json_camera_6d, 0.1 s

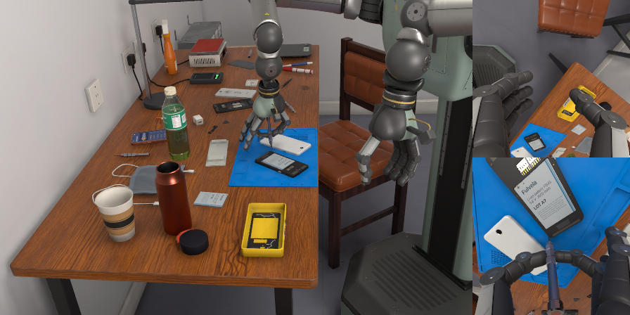R 100 -62 1521, 5 81 59, -96 20 -19, 5, tips 0 -13 129, 23 81 144, 0 10 131, -23 81 144. L 288 35 1012, -8 90 42, -91 10 -40, 52, tips 0 36 145, 23 -34 146, 0 -34 146, -23 -34 146. Base. Camera 770, -8 -87 -49
{"right": {"position": [0.100, -0.062, 1.521], "rotation": [0.277, 0.555, -0.784, -0.960, 0.204, -0.194], "gripper": 0.005, "thumb": [0.000, -0.013, 0.129], "index": [0.023, 0.081, 0.144], "middle": [0.000, 0.010, 0.131], "ring": [-0.023, 0.081, 0.144]}, "left": {"position": [0.288, 0.035, 1.012], "rotation": [0.405, 0.418, -0.813, -0.911, 0.103, -0.400], "gripper": 0.052, "thumb": [0.000, 0.036, 0.145], "index": [0.023, -0.034, 0.146], "middle": [0.000, -0.034, 0.146], "ring": [-0.023, -0.034, 0.146]}, "base": [0.000, 0.000, 0.000]}

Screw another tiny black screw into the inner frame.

{"right": {"position": [0.101, -0.063, 1.518], "rotation": [0.614, 0.447, -0.650, -0.789, 0.363, -0.496], "gripper": 0.000, "thumb": [0.000, 0.009, 0.112], "index": [0.023, 0.082, 0.144], "middle": [0.000, -0.023, 0.098], "ring": [-0.023, 0.082, 0.144]}, "left": {"position": [0.288, 0.034, 1.012], "rotation": [0.405, 0.419, -0.813, -0.910, 0.103, -0.401], "gripper": 0.052, "thumb": [0.000, 0.036, 0.145], "index": [0.023, -0.034, 0.146], "middle": [0.000, -0.034, 0.147], "ring": [-0.023, -0.034, 0.147]}, "base": [0.000, 0.000, 0.000]}
